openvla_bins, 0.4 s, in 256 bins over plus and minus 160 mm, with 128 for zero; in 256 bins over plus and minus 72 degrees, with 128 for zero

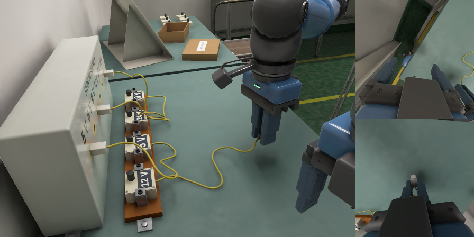R 164 30 515, 7 84 54, 39 47 -79, 17. L 180 119 279, 7 84 54, -49 -44 75, 94. Base. Camera 365, -7 -84 -54

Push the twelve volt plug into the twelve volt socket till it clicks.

79 107 137 133 192 170 0 128 128 128 128 128 128 255 128 128 128
